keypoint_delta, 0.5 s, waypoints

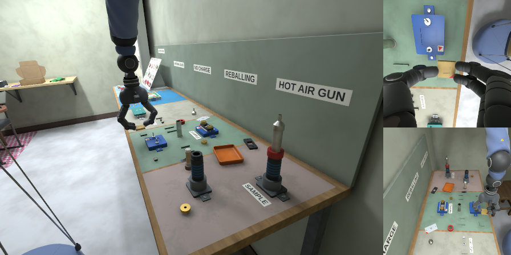R -244 317 778, 0 100 1, -93 0 -36, 32, tips 0 -29 159, 15 25 160, -15 25 160. Base. Camera 383, -2 39 92, 100 6 0

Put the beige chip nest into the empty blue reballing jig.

R567517457484500494513500503t500507497i500494498m500494498 B500500501
